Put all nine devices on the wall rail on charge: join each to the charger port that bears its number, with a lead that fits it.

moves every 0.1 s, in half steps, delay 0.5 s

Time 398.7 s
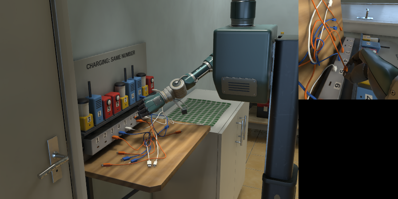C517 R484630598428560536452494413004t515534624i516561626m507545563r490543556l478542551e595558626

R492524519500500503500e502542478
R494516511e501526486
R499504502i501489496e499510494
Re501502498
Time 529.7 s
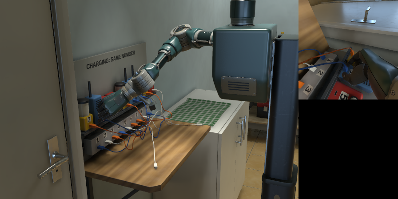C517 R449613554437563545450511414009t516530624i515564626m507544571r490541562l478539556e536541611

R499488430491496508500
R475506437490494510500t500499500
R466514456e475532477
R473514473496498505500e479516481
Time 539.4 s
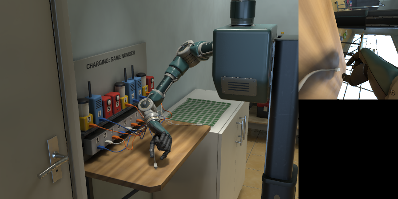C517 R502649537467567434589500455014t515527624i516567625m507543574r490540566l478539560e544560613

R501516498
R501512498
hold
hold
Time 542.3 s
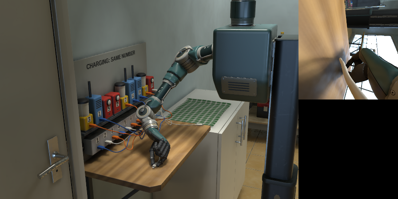C517 R501656535467567433590500456000t515537623i518558625m507544564r491541558l479541552e541566610

R505444504500500503500t505519492i501477490l500500499
R507436513498502506500t505512496i499485494m500501499r500501499
R510432520495518506500t505509497i499487495r500501499
R511430524496538505500t504512496e577454548
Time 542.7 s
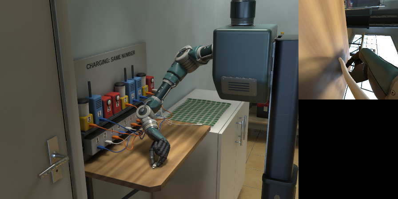C517 R501655535467567433590500456000t514537623i519559626m507545563r490541557l478542551e541566610

R510438526496552502500t502515495i503484495
R505448527496556499500t500518493i503482493
R498458529495556496500t501520492i504480491
R492462529497556495500t500513495i503486494
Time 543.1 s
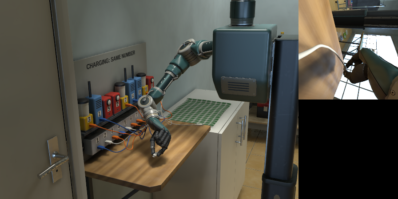C517 R501643538464565433589502454001t516536624i516559625m507545562r490542556l478542551e545559614

R489466530497556495500t500511497i502488496
R488468531494556495500t500510497i499489496
R486470534494556495500
R480470535497556495500
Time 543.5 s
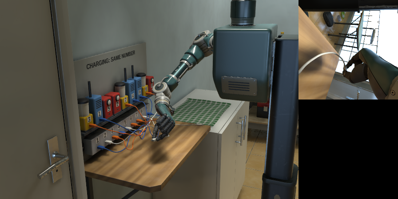C517 R502630546438564454560500420001t517536624i516558625m507546562r490543555l478542550e567549625

R474472536498556493500t501512496i502488496
R470472538498556493500t501510497i502489497
R465474538498556493500
R458476538499556494500t500511496i502488496
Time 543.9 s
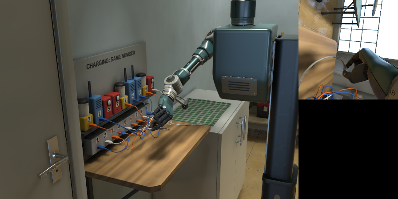C517 R499623554428565477527496404002t517536624i516559625m507546562r490543555l478542550e578547627

R445480541504554495500m500500501e458480495
R433482544507552495500t500514495i502485494e451490494
R428488543510540500500t501517494i503483493e448498492
R432492538512524504500t502519493i504481492e453498491
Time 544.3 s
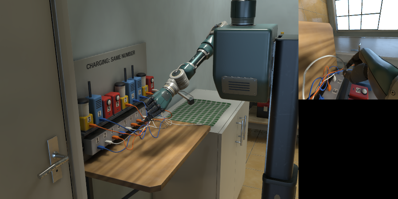C517 R492618564428569506485493401002t517536624i516559626m507546562r490543555l478542550e583541628

R445492531511512506500t502522491i504479491e463496492
R462494519506506505500t502520492i502480491
R482498506503502502500t502518494i500482493
R496500499t503510497i501490496m500500499
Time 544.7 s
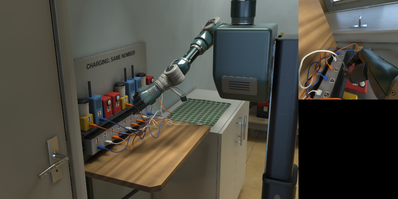C517 R480614574438571535448496415001t516535624i516558625m507545563r490543555l478542550e574536627

hold
R500498497502500501500
Rt501510497
R500500497500498500500
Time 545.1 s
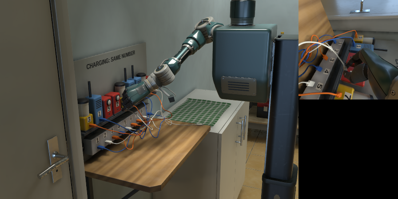C517 R469613581440567544441500419001t515536624i516558625m507546563r490543555l478542550e565535625

R500500500499490502500
R499500504498482503500
R498500506498476503500
R496500505498476503500
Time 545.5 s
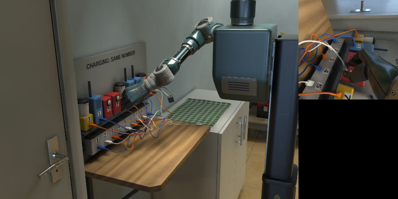C517 R469612581440566545441500419002t516536624i516559625m507546562r490543555l478542550e565535625

R499500502499484502500
hold
hold
R501500496502500497500
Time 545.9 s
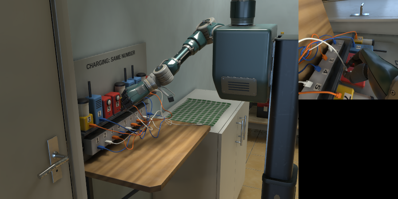C517 R468613582435566538448498414002t516535624i517558625m507546562r490543555l478542550e567536626

R500500497505502494500
R497498498
R496498499
R497500500
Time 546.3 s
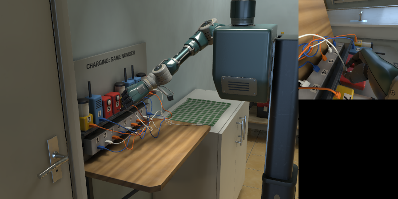C517 R468613582431565531457497410002t516535624i517558625m507546562r490543555l478542550e570537626

R498500499
R497498498
R496498499
R494498501
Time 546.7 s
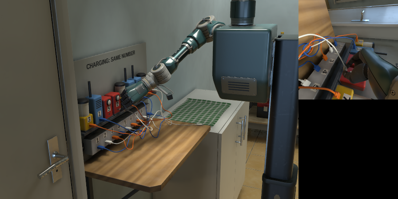C517 R467613582433567533456500410002t516535624i517558625m507546562r490543555l478542550e567534626

R494500501t500512496i501489497m500500501
Rt500515495i501486495
Rt500517494i502483494
Rt501519493i504481492
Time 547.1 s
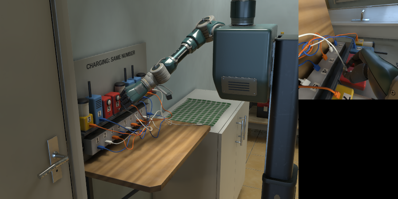C517 R467613583433567533456500410002t516535624i517558625m507546562r490543555l478542550e566534625

Rt501521492i504478491
R496498502503498500500t502527488i505472487r500500501
R498498503504490498500t503534483i505466481
R499500504505482497500t503535482i505465480
